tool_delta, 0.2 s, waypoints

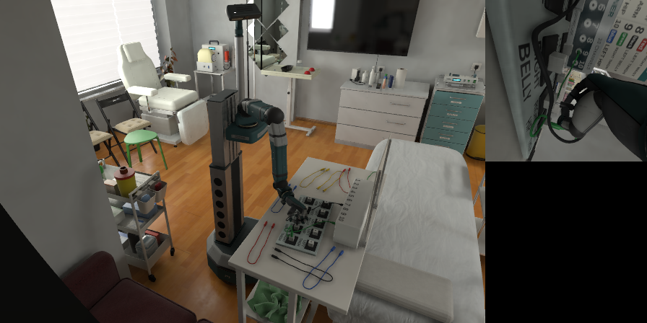R 235 1009 1158, -24 46 -86, 93 -14 -34, 0, tips 17 36 105, 19 57 107, 6 45 63. Base. Camera 1915, -1 49 87, 100 3 0

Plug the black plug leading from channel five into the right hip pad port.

R510496504500501500500t504517490i504484490m500500500
